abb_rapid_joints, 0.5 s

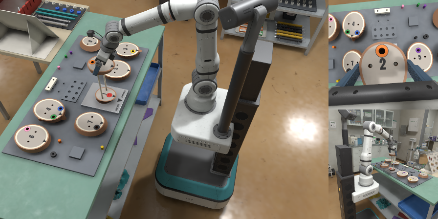R joints -16 1 113 -9 44 20, 532 113 264, 40 1 -92, 2 -100 0, 105. Torso joints 415. Base. Camera 4 1051 1293, 14 -59 -79, -96 -26 3
MoveAbsJ [-16.1,1.0,112.8,-8.6,43.8,20.2], vmax, fine, tool0;
g_MoveTo 105.1;
Set_torso [414.8];
Set_base [0.0,0.0,0.0];

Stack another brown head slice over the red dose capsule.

MoveAbsJ [-16.2,1.4,113.7,-8.8,42.5,20.5], vmax, fine, tool0;
g_MoveTo 94.0;
